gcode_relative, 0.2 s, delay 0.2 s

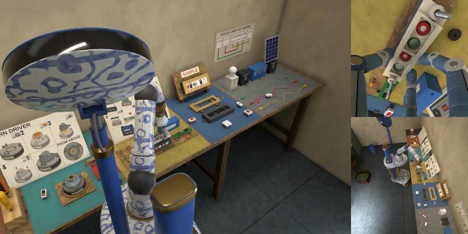R 425 -316 89, -4 1 -100, 100 0 -4, 35, tips 0 -34 147, 17 14 145, -16 13 144. Base. Camera -565 278 1138, 64 -45 -62, -58 -82 0

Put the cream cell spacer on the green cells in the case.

G91 G1 X0.0 Y0.0 Z0.0 A0.0 B0.0 C0.0 S140.9
M100 (thumb) 0.0 -12.2 -2.8
M100 (index) 14.5 8.6 -3.4
M100 (middle) -14.9 7.9 -3.8
